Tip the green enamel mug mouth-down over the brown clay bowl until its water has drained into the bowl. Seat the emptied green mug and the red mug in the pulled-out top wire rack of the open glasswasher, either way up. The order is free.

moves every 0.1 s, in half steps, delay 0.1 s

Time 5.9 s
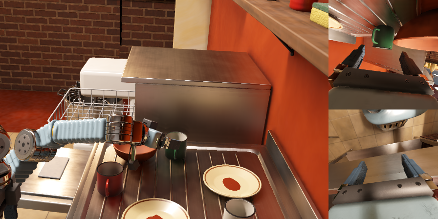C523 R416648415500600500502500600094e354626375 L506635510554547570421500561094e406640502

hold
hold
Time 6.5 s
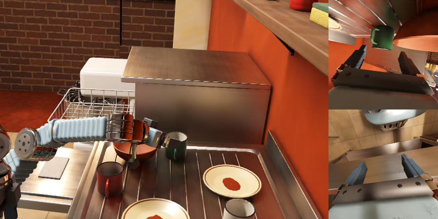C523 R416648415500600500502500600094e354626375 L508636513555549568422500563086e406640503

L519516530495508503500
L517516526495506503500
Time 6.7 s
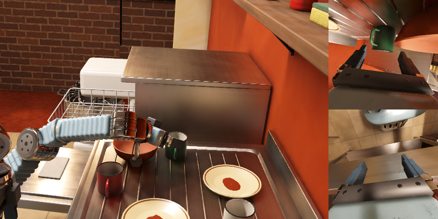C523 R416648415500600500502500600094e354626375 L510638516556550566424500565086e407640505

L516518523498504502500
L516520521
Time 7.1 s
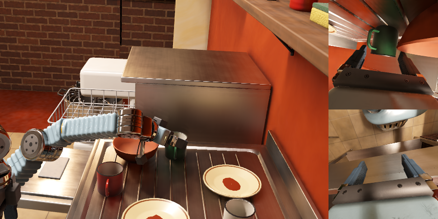C523 R416648415500600500502500600094e354626375 L515641521557553563426500567086e409642507

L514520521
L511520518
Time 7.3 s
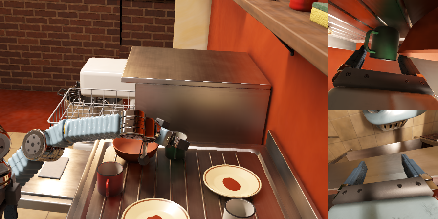C523 R416648415500600500502500600094e354626375 L517643523557553563426500568086e410643508

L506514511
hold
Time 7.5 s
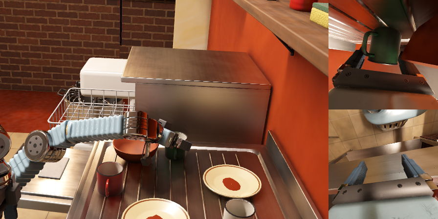C523 R416648415500600500502500600094e354626375 L518645525557553563426500568086e411644509

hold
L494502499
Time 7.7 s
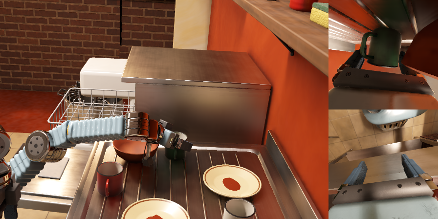C523 R416648415500600500502500600094e354626375 L519645526557553563426500568086e411644509

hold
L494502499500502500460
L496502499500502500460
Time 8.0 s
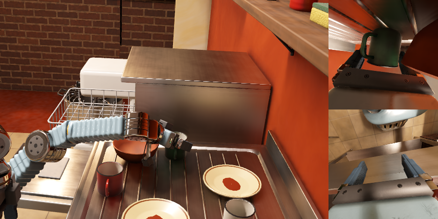C523 R416648415500600500502500600094e354626375 L519645525557553563426500568085e411644509

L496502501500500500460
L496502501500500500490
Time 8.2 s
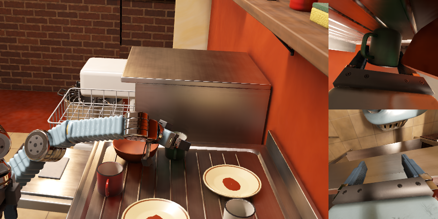C523 R416648415500600500502500600094e354626375 L519645525558553562427500568073e411644509

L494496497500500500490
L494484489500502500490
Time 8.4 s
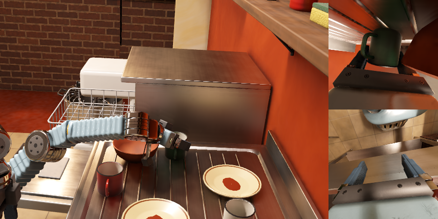C523 R416648415500600500502500600094e354626375 L519645525558553562427500568073e411644509

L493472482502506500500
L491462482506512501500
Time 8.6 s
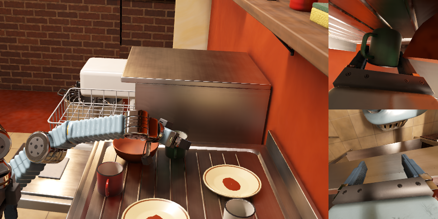C523 R416648415500600500502500600094e354626375 L519643524558553562427499569073e412645508

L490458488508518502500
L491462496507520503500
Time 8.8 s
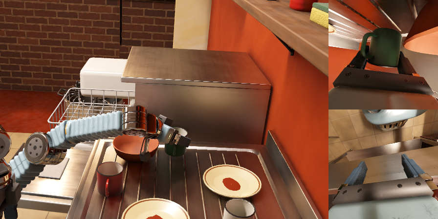C523 R416648415500600500502500600094e354626375 L518639522561552560431497572073e412644506

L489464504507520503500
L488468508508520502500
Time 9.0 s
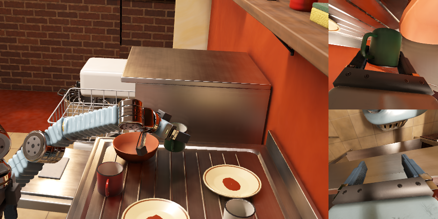C523 R416648415500600500502500600094e354626375 L518635522564552557436494577073e411643506

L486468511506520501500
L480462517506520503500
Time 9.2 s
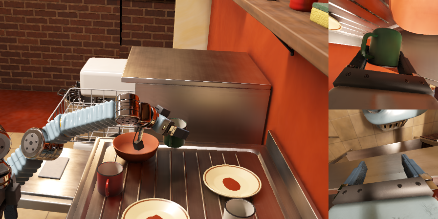C523 R416648415500600500502500600094e354626375 L517631523568550554442492581073e409642508

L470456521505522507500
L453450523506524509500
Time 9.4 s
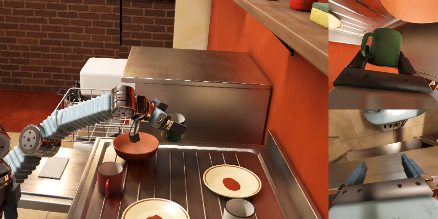C523 R416648415500600500502500600094e354626375 L516627525571551549448489585073e407640510

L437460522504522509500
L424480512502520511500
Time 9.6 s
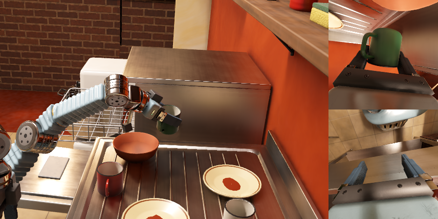C523 R416648415500600500502500600094e354626375 L511621527573552544456486589073e404638513

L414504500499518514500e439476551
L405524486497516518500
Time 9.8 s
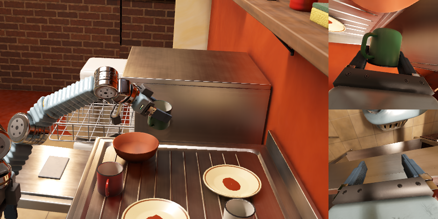C523 R416648415500600500502500600094e354626375 L503620528574555540463484591073e396635518

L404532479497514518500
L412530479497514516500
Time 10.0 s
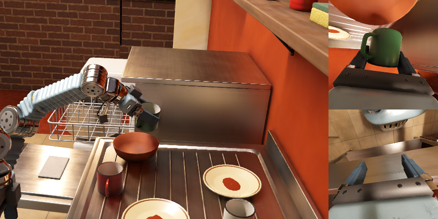C523 R416648415500600500502500600094e354626375 L494623527572559535469482593073e386631524

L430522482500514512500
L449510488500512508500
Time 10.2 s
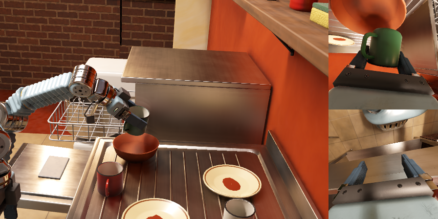C523 R416648415500600500502500600094e354626375 L485625524571563531475481595073e377629526

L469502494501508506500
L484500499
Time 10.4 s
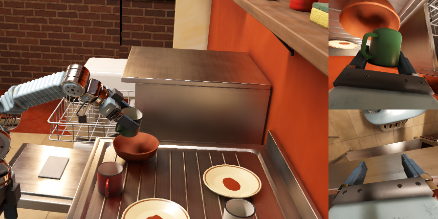C523 R416648415500600500502500600094e355626376 L481626523571565529479480596073e371628527

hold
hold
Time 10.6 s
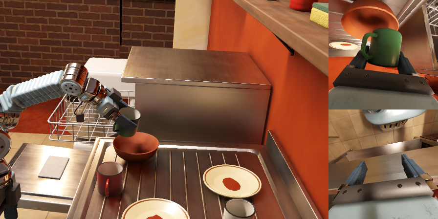C523 R416648415500600500502500600094e355626376 L480626523570565528480480596073e370627527

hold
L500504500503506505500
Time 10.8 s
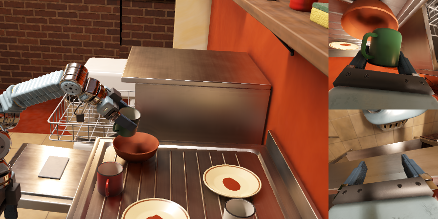C523 R416648415500600500502500600094e355626376 L480626524570565528480480596073e370627527

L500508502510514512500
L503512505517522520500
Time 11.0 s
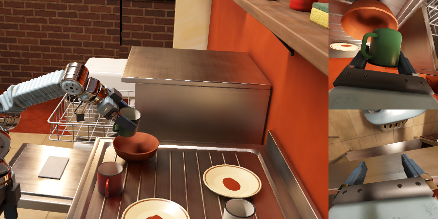C523 R416648415500600500502500600094e354626376 L480626524569567527483478596073e370627527

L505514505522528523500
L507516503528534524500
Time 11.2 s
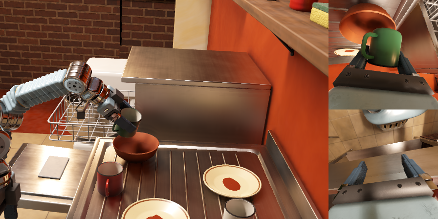C523 R416648415500600500502500600094e354626376 L481628524567570526494471595073e373628527

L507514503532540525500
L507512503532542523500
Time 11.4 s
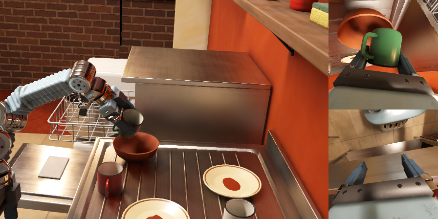C523 R416648415500600500502500600094e354626376 L482629524563573525509461592073e376629527

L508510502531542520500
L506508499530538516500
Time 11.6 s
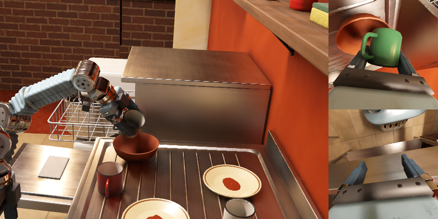C523 R416648415500600500502500600094e354626375 L483630525561575524526452584073e379630527

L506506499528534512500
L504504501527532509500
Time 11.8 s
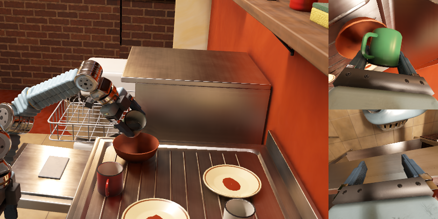C523 R416648415500600500502500600094e354626375 L484631525560576524540446574073e381630527

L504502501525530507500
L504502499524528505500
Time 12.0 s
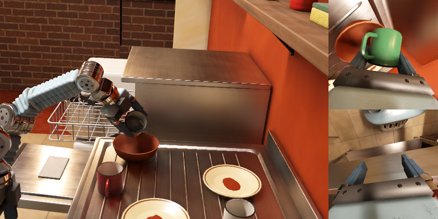C523 R416648415500600500502500600094e354626375 L485631525560576524549441564073e382631527

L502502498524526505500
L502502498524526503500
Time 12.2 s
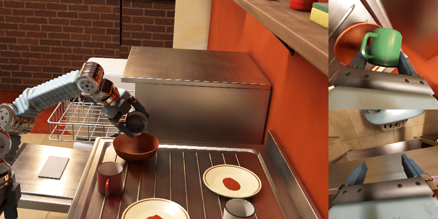C523 R416648415500600500502500600094e354626375 L486631525562575524556437553073e382631527

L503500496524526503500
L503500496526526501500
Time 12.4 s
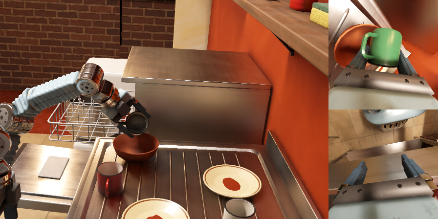C523 R416648415500600500502500600094e354626375 L486632525563574525561433542073e381630527

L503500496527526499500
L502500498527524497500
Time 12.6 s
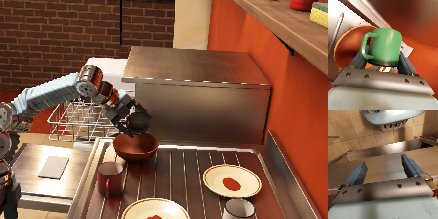C523 R416648415500600500502500600094e354626376 L487632524565571526565430529073e380630527

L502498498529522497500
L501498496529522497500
